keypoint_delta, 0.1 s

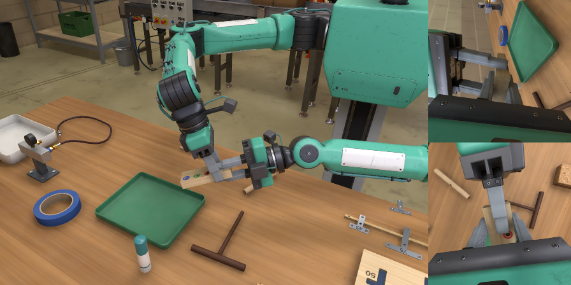R 5 469 591, 39 91 -12, 0 -13 -99, 44. L 5 473 586, -96 26 -4, 26 96 -13, 20. Camera 618, 0 55 83, 100 1 0

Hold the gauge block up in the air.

R500500500500498490500501510 L500500500495482502505518497
